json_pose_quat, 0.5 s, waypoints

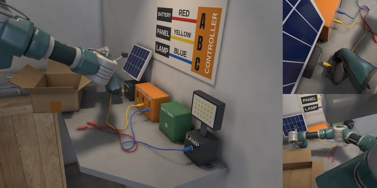R 572 141 951, 41 41 -81, -14 -85 -50, 1, tips 18 35 106, 19 55 108, 7 46 62, -11 44 55, -23 42 50. Base. Camera 88 -869 1410, 48 79 -38, 86 -51 3
{"arm": {"position": [0.572, 0.141, 0.951], "rotation": [0.241, -0.944, 0.123, -0.187], "gripper": 0.001, "thumb": [0.018, 0.035, 0.106], "index": [0.019, 0.055, 0.108], "middle": [0.007, 0.046, 0.062], "ring": [-0.011, 0.044, 0.055], "little": [-0.023, 0.042, 0.050]}, "base": [0.000, 0.000, 0.000]}

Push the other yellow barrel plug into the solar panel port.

{"arm": {"position": [0.578, 0.142, 0.954], "gripper": 0.000, "thumb": [0.020, 0.044, 0.102], "index": [0.021, 0.046, 0.102], "middle": [0.007, 0.045, 0.063], "ring": [-0.010, 0.043, 0.056], "little": [-0.022, 0.042, 0.050]}}
